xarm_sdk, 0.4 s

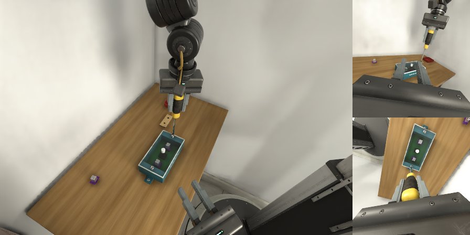R 351 -309 940, 0 0 -100, 100 -3 0, 29. L 353 -74 895, 35 -94 0, -94 -35 0, 28. Camera 450 83 1326, -17 -66 -73, -98 15 10
right.set_servo_cartesian([350.7, -308.9, 939.6, -179.8, 0.2, 88.6])
right.set_gripper_position(222)
left.set_servo_cartesian([353.5, -73.7, 894.8, 178.5, -89.9, -67.8])
left.set_gripper_position(215)

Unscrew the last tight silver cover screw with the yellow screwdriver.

right.set_servo_cartesian([352.5, -310.8, 940.1, -180.2, 0.2, 33.2])
right.set_gripper_position(0)
left.set_servo_cartesian([353.7, -73.6, 894.5, 182.8, -89.9, -72.2])
